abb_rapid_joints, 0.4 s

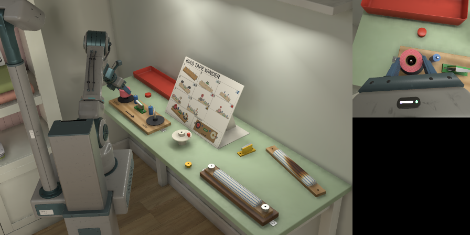R joints 5 46 13 93 -70 35 -80, 715 -39 75, 44 -38 -81, -65 -76 1, 56. Torso joints 580. Base. Camera -1304 -386 1141, 85 4 -53, 0 -100 -6
MoveAbsJ [4.5,45.9,13.3,92.6,-70.4,35.3,-79.6], vmax, fine, tool0;
g_MoveTo 55.6;
Set_torso [579.9];
Set_base [0.0,0.0,0.0];

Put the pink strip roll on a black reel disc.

MoveAbsJ [4.1,46.6,12.7,92.7,-71.2,34.7,-78.5], vmax, fine, tool0;
g_MoveTo 46.6;
